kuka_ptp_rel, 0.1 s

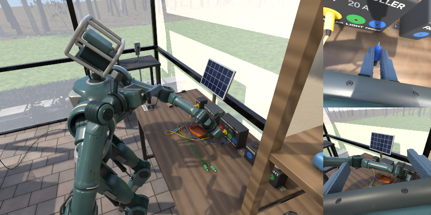R joints 15 68 49 139 -54 60 -5, 273 -206 1283, 52 85 -7, 84 -51 18, 110. L joints 69 0 -76 60 -148 69 80, 646 -41 862, 62 -4 -79, 22 -95 21, 13. Torso joints 364. Base. Camera 355 -821 1575, -4 85 -52, 100 1 -6

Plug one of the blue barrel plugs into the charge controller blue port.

R: PTP_REL {A1 0.03, A2 0.12, A3 -0.06, A4 0.00, A5 0.00, A6 -0.10, A7 0.03}
L: PTP_REL {A1 0.51, A2 -0.79, A3 -0.72, A4 -2.02, A5 0.47, A6 -0.34, A7 1.27}
L: GRIP(0.0)
